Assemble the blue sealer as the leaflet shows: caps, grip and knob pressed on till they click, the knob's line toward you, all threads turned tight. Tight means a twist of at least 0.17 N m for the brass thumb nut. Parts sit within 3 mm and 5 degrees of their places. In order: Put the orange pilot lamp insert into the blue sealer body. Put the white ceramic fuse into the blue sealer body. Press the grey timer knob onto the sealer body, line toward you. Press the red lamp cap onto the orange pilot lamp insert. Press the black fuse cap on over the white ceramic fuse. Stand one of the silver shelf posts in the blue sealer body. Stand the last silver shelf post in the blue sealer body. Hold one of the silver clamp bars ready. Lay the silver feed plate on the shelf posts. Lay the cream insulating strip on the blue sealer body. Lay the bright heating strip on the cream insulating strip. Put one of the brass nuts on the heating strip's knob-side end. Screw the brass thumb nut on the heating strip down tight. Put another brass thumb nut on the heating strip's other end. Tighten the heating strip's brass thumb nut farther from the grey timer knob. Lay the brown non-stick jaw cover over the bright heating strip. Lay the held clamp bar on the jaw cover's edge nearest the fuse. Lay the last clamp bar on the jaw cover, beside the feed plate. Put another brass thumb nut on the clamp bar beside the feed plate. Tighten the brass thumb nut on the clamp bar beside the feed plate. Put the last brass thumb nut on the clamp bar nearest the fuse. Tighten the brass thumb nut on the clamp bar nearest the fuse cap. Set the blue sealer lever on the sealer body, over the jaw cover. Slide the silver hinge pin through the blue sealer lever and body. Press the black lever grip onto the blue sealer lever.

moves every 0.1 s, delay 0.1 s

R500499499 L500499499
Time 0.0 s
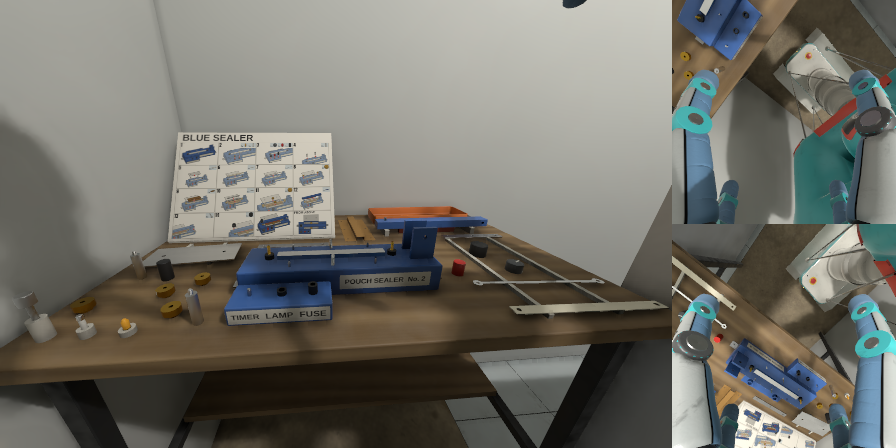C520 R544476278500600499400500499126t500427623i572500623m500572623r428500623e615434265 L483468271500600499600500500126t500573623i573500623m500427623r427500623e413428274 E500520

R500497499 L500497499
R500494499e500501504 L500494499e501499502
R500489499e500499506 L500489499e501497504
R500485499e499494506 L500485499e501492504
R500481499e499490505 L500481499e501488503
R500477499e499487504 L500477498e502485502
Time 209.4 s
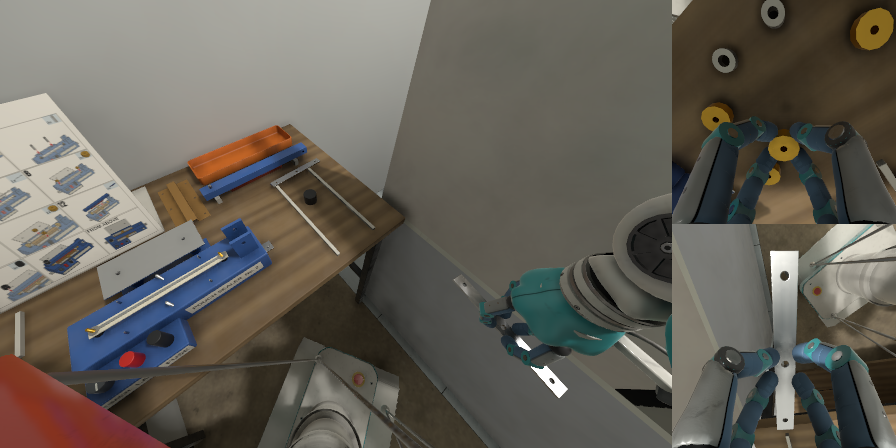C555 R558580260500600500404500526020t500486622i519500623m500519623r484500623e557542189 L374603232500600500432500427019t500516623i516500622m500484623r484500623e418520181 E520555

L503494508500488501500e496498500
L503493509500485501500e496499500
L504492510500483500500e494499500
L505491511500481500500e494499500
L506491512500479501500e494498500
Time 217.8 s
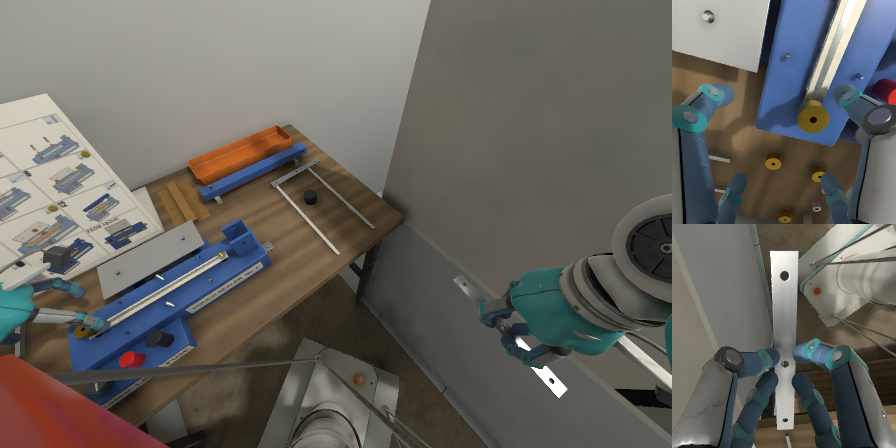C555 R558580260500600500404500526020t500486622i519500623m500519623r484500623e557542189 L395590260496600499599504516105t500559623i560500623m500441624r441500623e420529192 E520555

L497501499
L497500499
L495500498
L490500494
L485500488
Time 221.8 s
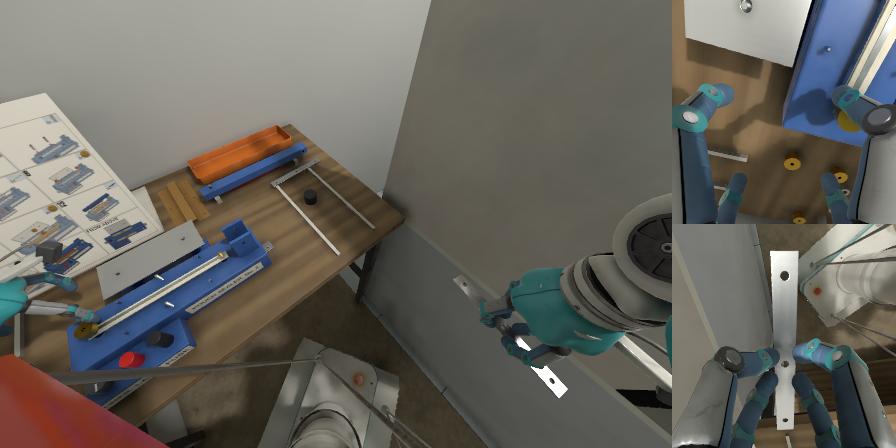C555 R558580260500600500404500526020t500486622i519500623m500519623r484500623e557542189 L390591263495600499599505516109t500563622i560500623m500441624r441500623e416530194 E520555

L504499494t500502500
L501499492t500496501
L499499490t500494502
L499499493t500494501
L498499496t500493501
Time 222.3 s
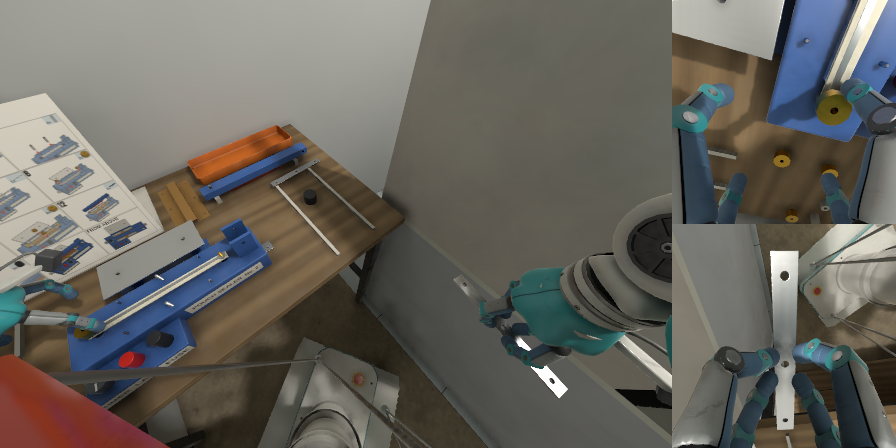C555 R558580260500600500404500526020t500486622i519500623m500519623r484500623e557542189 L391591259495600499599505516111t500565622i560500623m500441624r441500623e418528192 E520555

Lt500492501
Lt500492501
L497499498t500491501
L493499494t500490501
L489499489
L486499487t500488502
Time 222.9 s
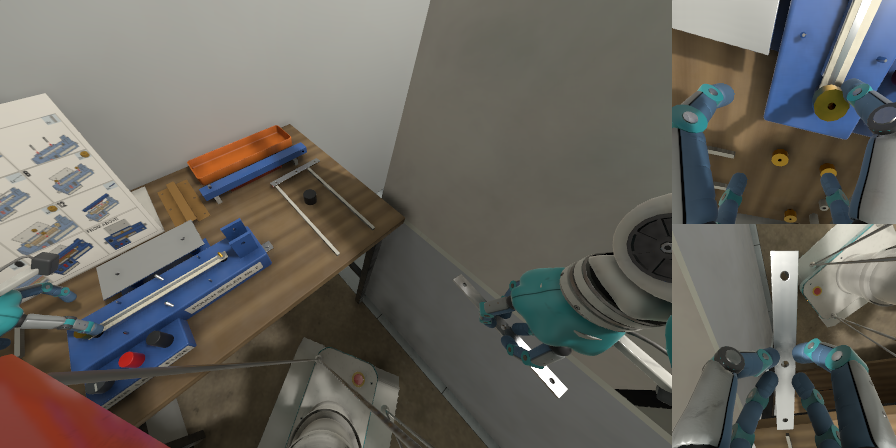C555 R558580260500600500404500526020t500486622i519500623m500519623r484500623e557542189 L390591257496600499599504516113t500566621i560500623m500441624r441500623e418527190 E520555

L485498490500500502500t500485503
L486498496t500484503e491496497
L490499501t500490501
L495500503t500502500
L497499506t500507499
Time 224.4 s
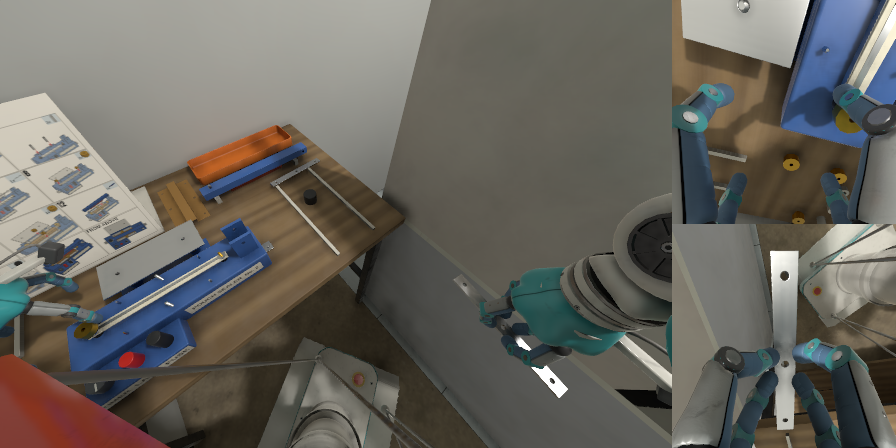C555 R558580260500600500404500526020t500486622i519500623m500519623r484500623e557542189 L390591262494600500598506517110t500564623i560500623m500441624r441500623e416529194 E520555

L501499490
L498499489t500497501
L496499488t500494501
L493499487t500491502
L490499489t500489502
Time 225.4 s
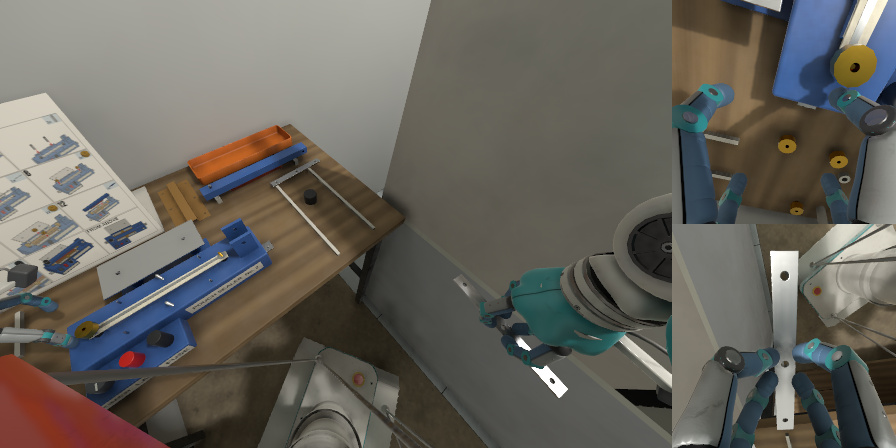C555 R558580260500600500404500526020t500486622i519500623m500519623r484500623e557542189 L385591255494600499599506516100t500554624i560500623m500441624r441500623e416525188 E520555

L499499508t500506500
L501499510
L505499511t500503499
L508500512t500504499
L511500511t500507499
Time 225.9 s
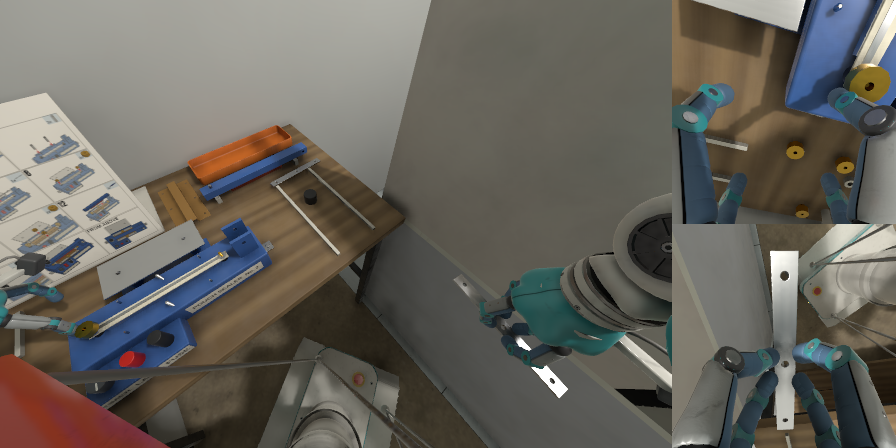C555 R558580260500600500404500526020t500486622i519500623m500519623r484500623e557542189 L385591259494600499599506516100t500554624i560500623m500441624r441500623e414528192 E520555

L513500509t500510499
L514500505t500512498
L513500500t500514498
L509500495t500512497
L505500492t500508498
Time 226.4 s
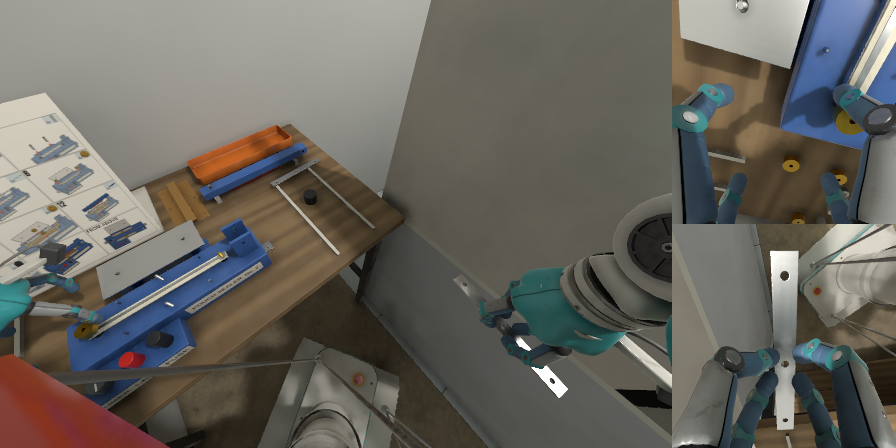C555 R558580260500600500404500526020t500486622i519500623m500519623r484500623e557542189 L390591262494600500598506517108t500562623i560500623m500441624r441500623e416529194 E520555

L501499490
L498499489t500498501
L496499488t500494501
L493499488t500491502
L490499489t500489502
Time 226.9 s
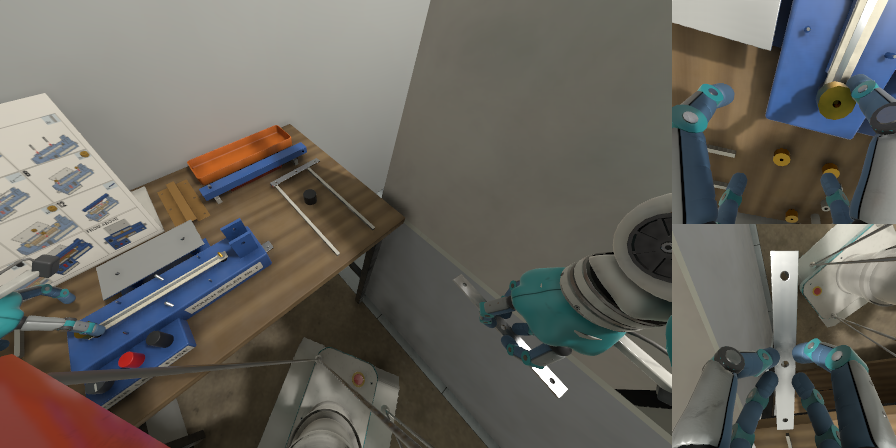C555 R558580260500600500404500526020t500486622i519500623m500519623r484500623e557542189 L390592258495600499599505516115t500569621i560500623m500441624r441500623e417527190 E520555

L487499491t500487503
L487499495t500485503
L489500500t500486503
L494500504t500495501
L497499506t500503500
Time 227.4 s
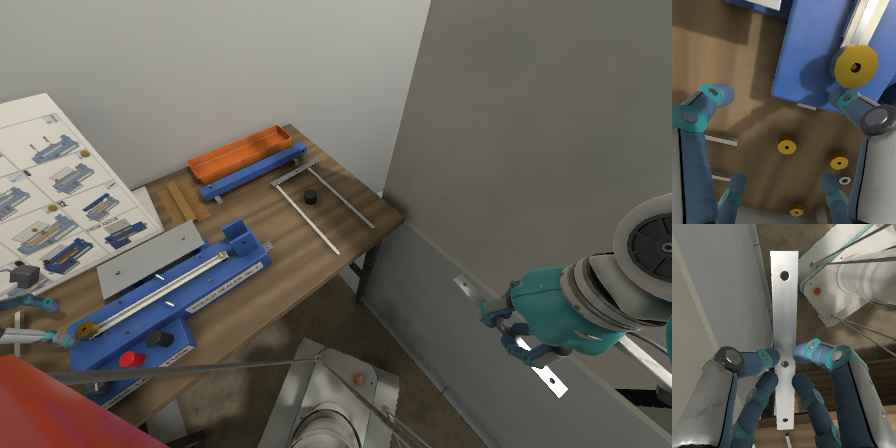C555 R558580260500600500404500526020t500486622i519500623m500519623r484500623e557542189 L385592255494600499599506516100t500554624i560500623m500441623r441500623e415526189 E520555

L499499508t500505499
L501499510
L505499512t500503499
L508500512t500505499
L511500511t500507499e499504507
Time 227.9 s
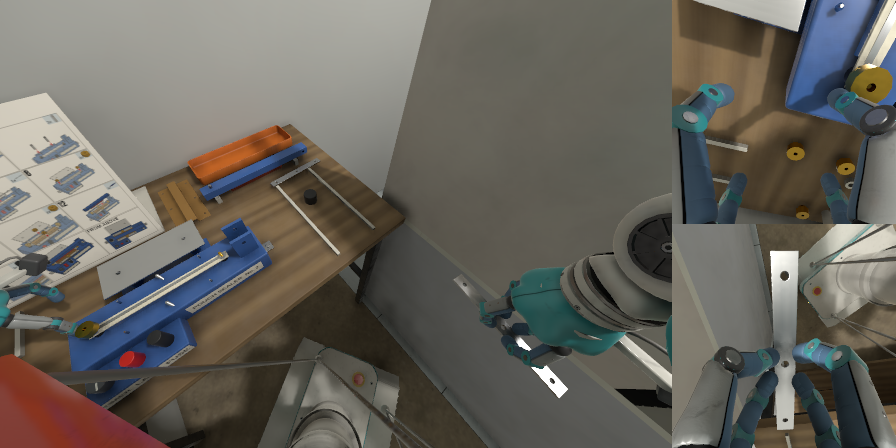C555 R558580260500600500404500526020t500486622i519500623m500519623r484500623e557542189 L385592259494600499599506516100t500553624i560500623m500441624r441500623e414528192 E520555

L513500509t500510499
L514500504t500512498
L512500499t500513498
L509500495t500511498
L505500492
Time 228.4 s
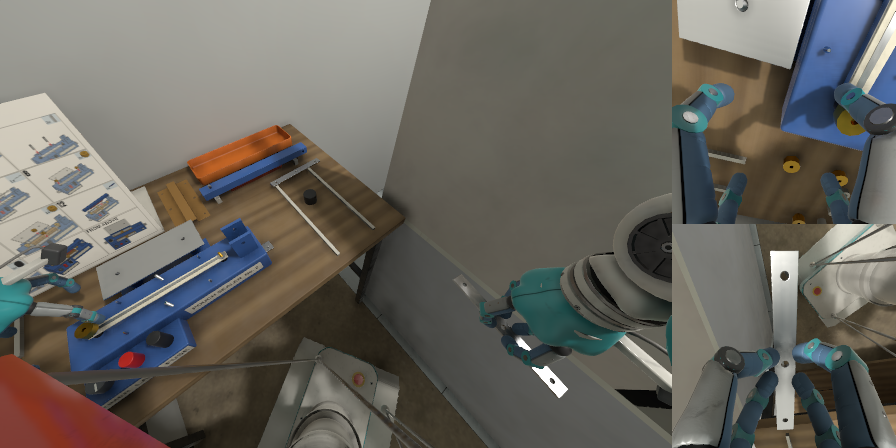C555 R558580260500600500404500526020t500486622i519500623m500519623r484500623e557542189 L390592263494600500598506516108t500562623i560500623m500441623r441500623e415529194 E520555

L502500489
L501500485t500504499
L498500481t500503499
L494499483t500498501
L490500487t500493502
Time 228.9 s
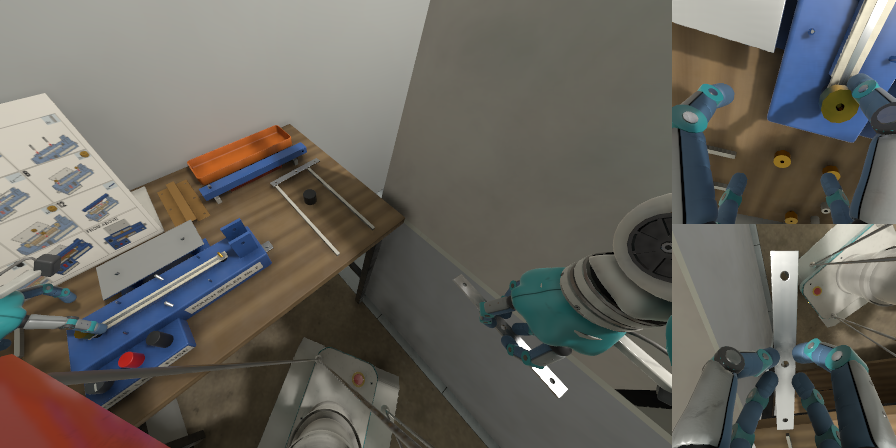C555 R558580260500600500404500526020t500486622i519500623m500519623r484500623e557542189 L389592257495600500598505517118t500572620i560500623m500441623r441500623e417527190 E520555

L488499491499501500500t500489503
L488499495t500486503
L489499499t500484503
L492499504t500486502
L496499506t500494501
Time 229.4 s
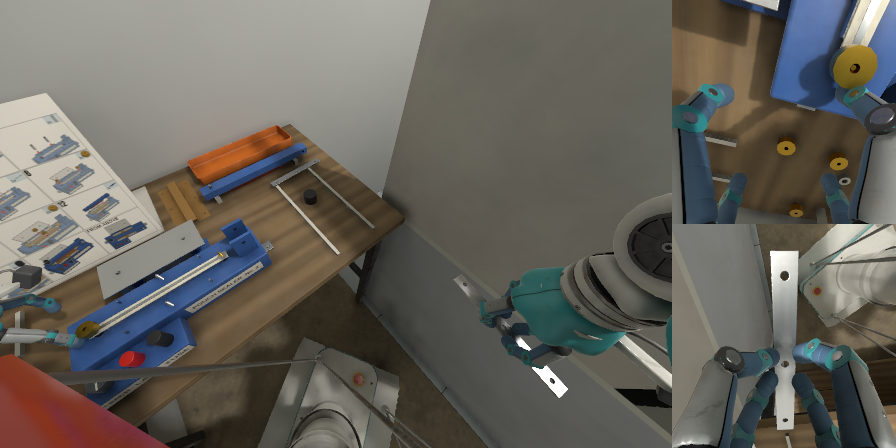C555 R558580260500600500404500526020t500486622i519500623m500519623r484500623e557542189 L385592255495600499599506515103t500557623i560500623m500440623r441500623e414526189 E520555

L500499508t500502500
L502500509
L505500511t500505500
L508500512t500506499
L511499512t500508499
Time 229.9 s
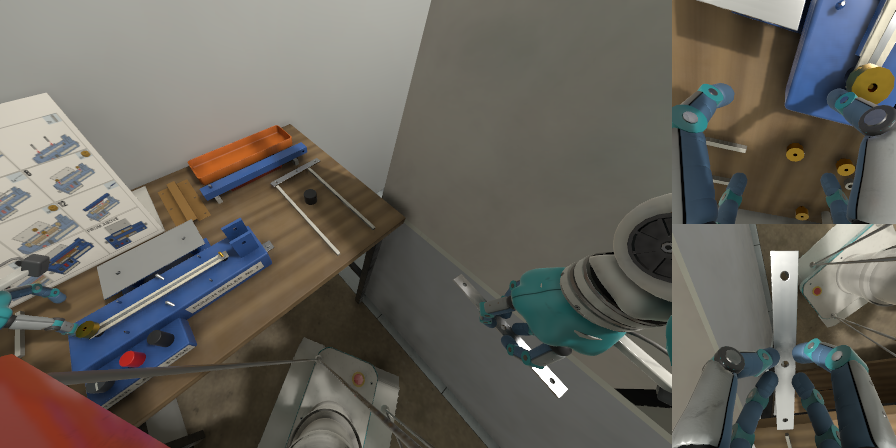C555 R558580260500600500404500526020t500486622i519500623m500519623r484500623e557542189 L385592260494600499599506516099t500553624i560500623m500440623r441500623e414528193 E520555

L513500510t500511498
L514500505t500513498
L513500499t500513498
L509499495t500510498
L506500491
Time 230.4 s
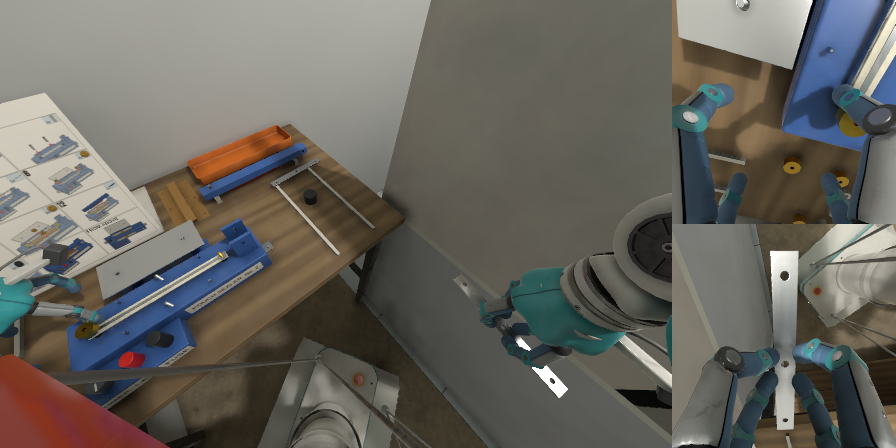C555 R558580260500600500404500526020t500486622i519500623m500519623r484500623e557542189 L389592263494600500598506517104t500558624i560500623m500440623r441500623e415530194 E520555

L504500487t500510498
L503500483
Lt500511498
L504501484
hold
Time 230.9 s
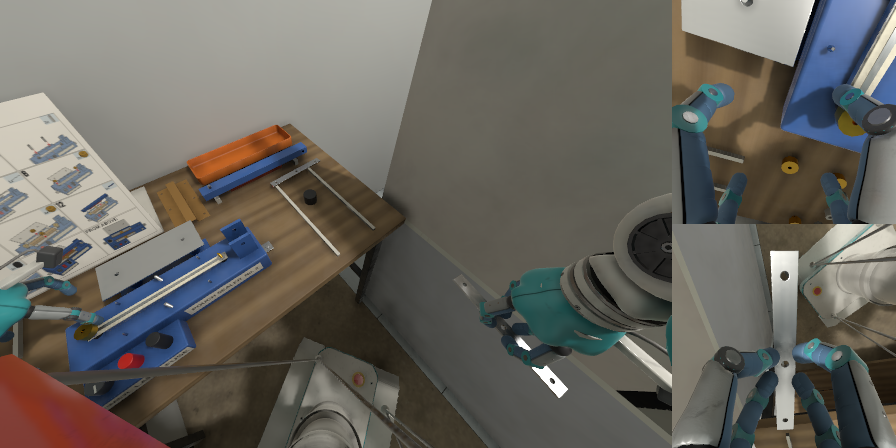C555 R558580260500600500404500526020t500486622i519500623m500519623r484500623e557542189 L389592261493600502598506520105t500559623i560500623m500440623r441500623e417529192 E520555

Lt500510497
L504500487
L501496492498503499500t500510497
L499491498500501500500
L499488500
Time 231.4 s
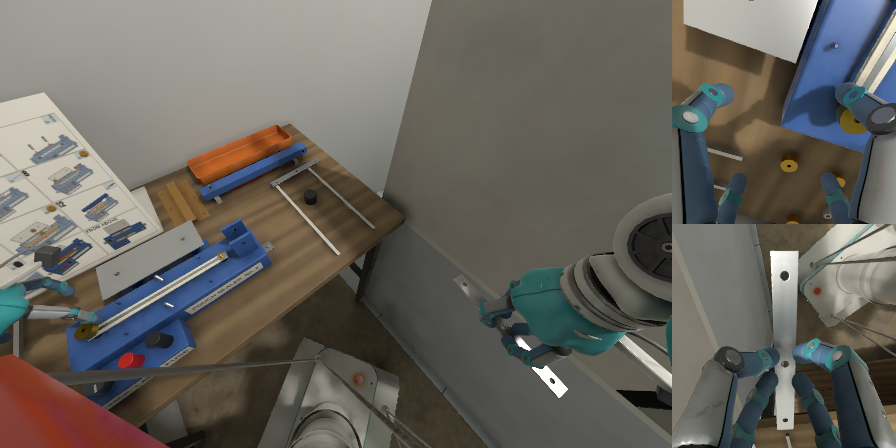C555 R558580260500600500404500526020t500486622i519500623m500519623r484500623e557542189 L389591262493600501597506523112t500566621i560500623m500441623r441500623e417529193 E520555

L500489500t500503500
L507492496498504499500t500494502
L514494492497505499500t500491503
L512500493498504499500t500492502
L505507497499502499500
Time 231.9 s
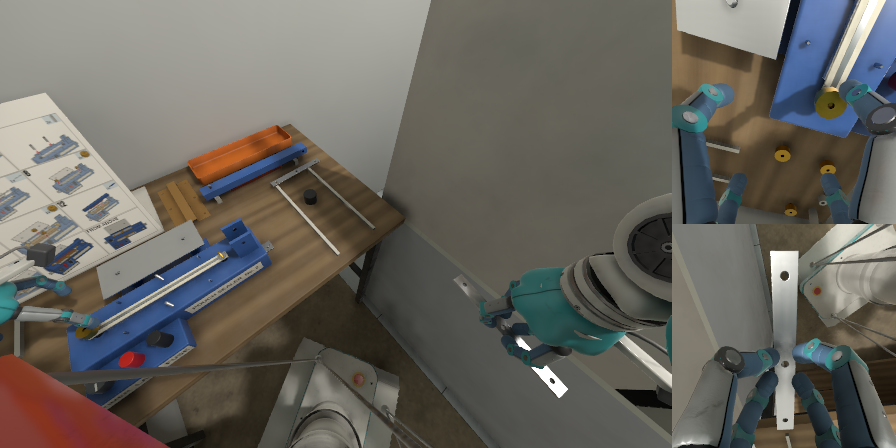C555 R558580260500600500404500526020t500486622i519500623m500519623r484500623e557542189 L392588260494600499598506517108t500562623i560500623m500440623r441500623e417528191 E520555

L500509500
L498506500
L491502494
L485500488
L484499487
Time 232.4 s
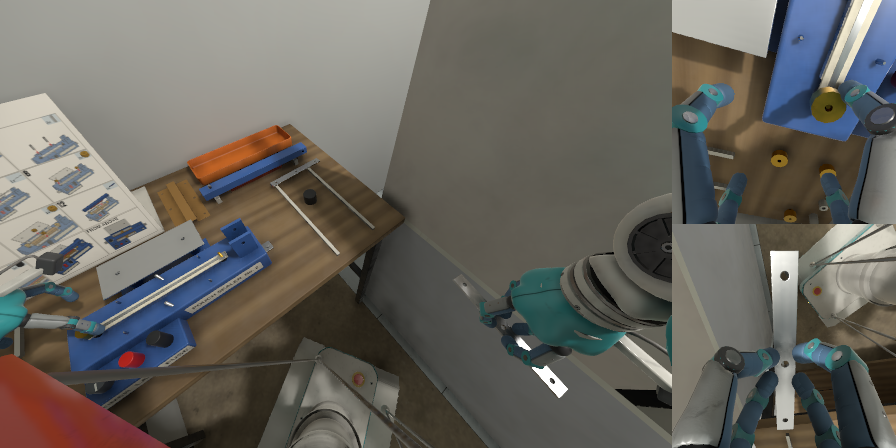C555 R558580260500600500404500526020t500486622i519500623m500519623r484500623e557542189 L391591258495600499599505516112t500565622i560500623m500440623r441500623e417528191 E520555

L485499490t500490502
L486498495t500487502
L489499500t500486502e492497500
L494499504t500493501e493500503
L497499506t500501500e495502505
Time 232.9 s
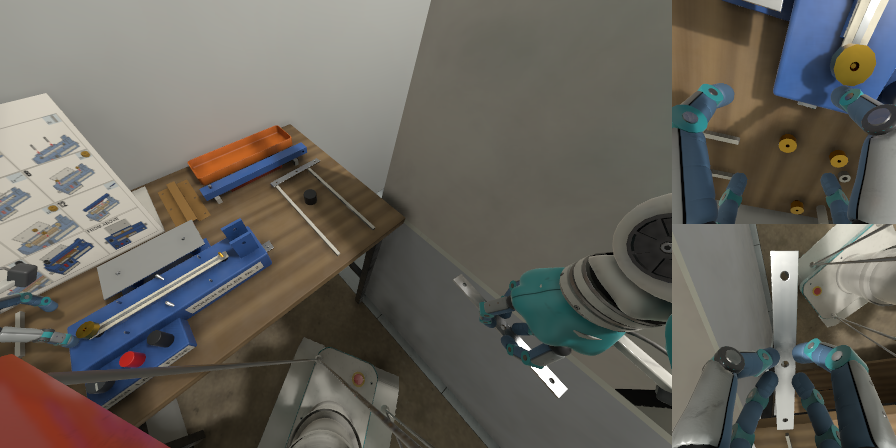C555 R558580260500600500404500526020t500486622i519500623m500519623r484500623e557542189 L385591255495600499599506515102t500556623i560500623m500440623r441500623e415525188 E520555

L500499508t500504500
L502499510
L505499511
L508499512t500504499
L510499511
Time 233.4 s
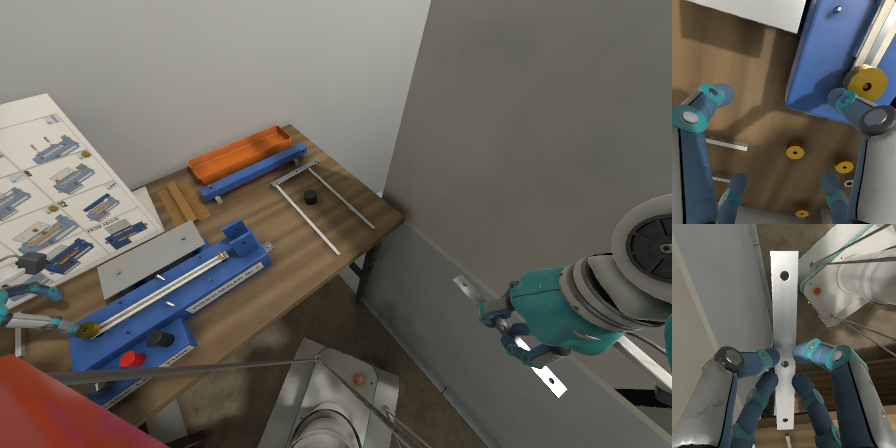C555 R558580260500600500404500526020t500486622i519500623m500519623r484500623e557542189 L386591260494600499599506516099t500553624i560500623m500440623r441500623e413528193 E520555

L512500509t500509499
L512500505t500512498
L512500500t500514498
L509500495t500514498
L507499492t500512498
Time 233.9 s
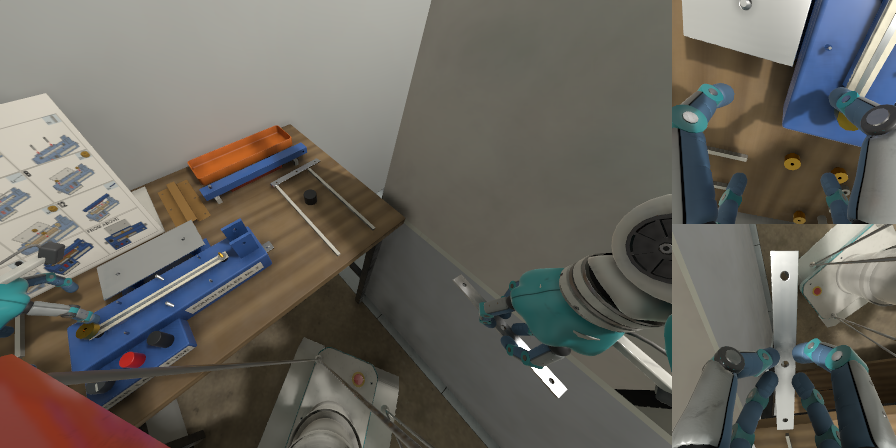C555 R558580260500600500404500526020t500486622i519500623m500519623r484500623e557542189 L389591263494600499598506516103t500557623i560500623m500440623r441500623e414529194 E520555

L504499488t500510498
L501499485
L495499487t500501500
L492499488t500496501
L491499490t500493502
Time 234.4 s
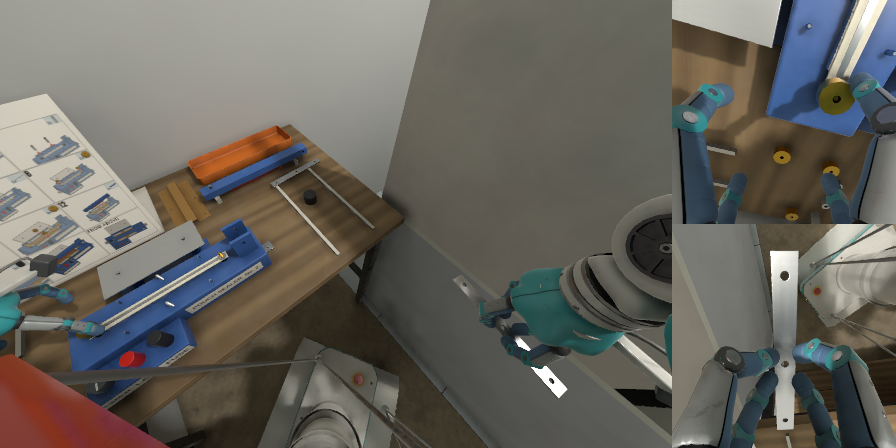C555 R558580260500600500404500526020t500486622i519500623m500519623r484500623e557542189 L390591258495600499599505516118t500572620i560500623m500440623r441500623e416527191 E520555

L490499492t500488502
L488499494t500485503
L489499499t500485503
L491499504t500486502
L497499507t500497501
